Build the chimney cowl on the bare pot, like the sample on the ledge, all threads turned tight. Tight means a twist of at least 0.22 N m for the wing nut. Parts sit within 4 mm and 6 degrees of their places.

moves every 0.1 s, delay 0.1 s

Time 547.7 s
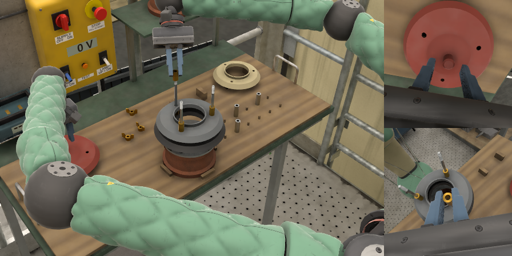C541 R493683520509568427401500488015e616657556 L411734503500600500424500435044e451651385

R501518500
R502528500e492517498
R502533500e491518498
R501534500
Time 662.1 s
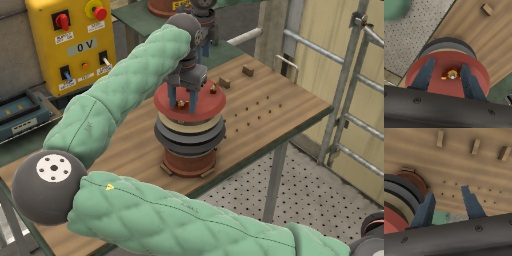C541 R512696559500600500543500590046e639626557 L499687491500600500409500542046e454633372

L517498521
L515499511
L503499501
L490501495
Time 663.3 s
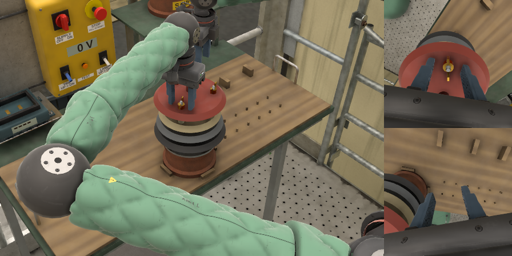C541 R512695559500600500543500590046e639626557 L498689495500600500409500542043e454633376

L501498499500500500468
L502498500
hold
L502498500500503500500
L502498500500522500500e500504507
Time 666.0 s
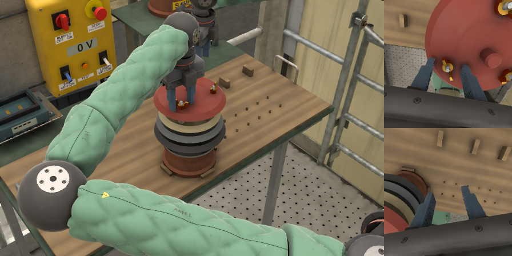C541 R512696559500600500543500590046e639626557 L498689495500600500581500558046e451645378

L501481499e503492505
L500480497
L498484493
L490486483
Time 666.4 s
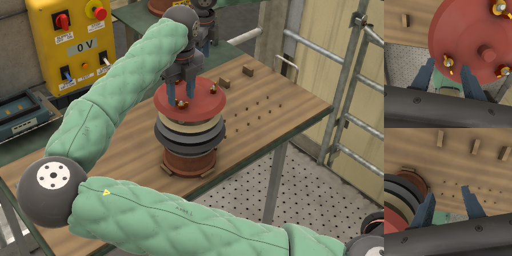C541 R512696559500600500543500590046e639626557 L498683494500600500581500558046e452642378

L482487473
L477488465e496504467
L476490461e496506462
L476491461e497508462
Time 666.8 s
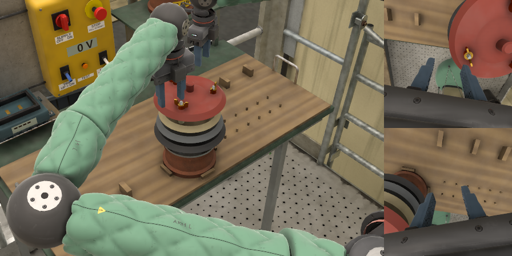C541 R512696559500600500543500590046e639626557 L490678484500600500581500558046e450642366

L477493463e498509464
L482495471
L489496481
L495497491
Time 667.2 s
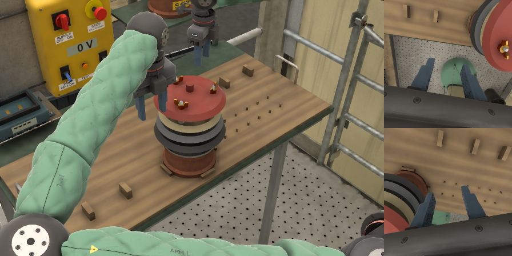C541 R512695559500600500543500590046e639626557 L481676469501600500581500558046e450645349

hold
L501498500
hold
hold
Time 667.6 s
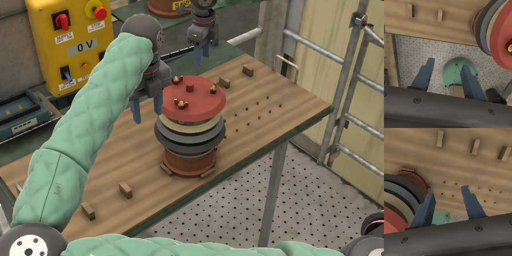C541 R512696559500600500543500590046e639626557 L479675466500600500581500558046e450645346

hold
hold
hold
hold
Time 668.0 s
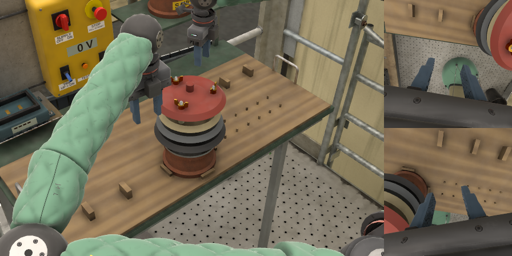C541 R512695559500600500543500590046e639626557 L479675466500600500581500558046e450645346

hold
hold
hold
hold
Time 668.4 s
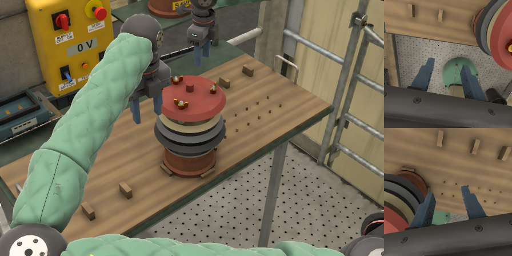C541 R512695559500600500543500590046e639626557 L479675466500600500581500558046e450645346

done
